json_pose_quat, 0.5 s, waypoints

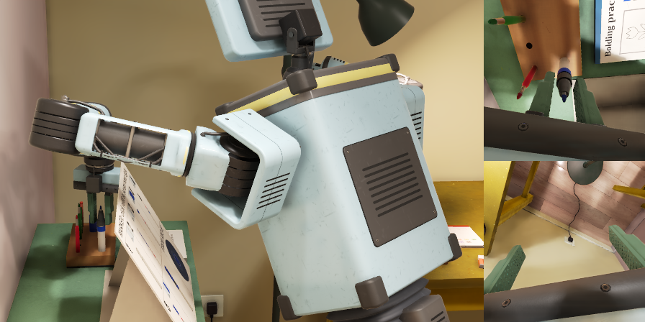R 461 -441 175, -1 0 -100, 0 100 0, 110. L 485 242 111, 0 0 -100, -87 -50 0, 26. Base. Camera -867 1301 762, 63 -72 -29, -75 -66 3
{"right": {"position": [0.461, -0.441, 0.175], "rotation": [0.004, 0.000, -1.000, 0.002], "gripper": 0.110}, "left": {"position": [0.485, 0.242, 0.111], "rotation": [0.000, 0.865, -0.502, 0.001], "gripper": 0.026}, "base": [0.000, 0.000, 0.000]}

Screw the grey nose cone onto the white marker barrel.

{"right": {"position": [0.462, -0.440, 0.174], "rotation": [0.000, 0.000, -1.000, 0.000]}, "left": {"rotation": [0.000, 0.992, -0.126, 0.000]}}
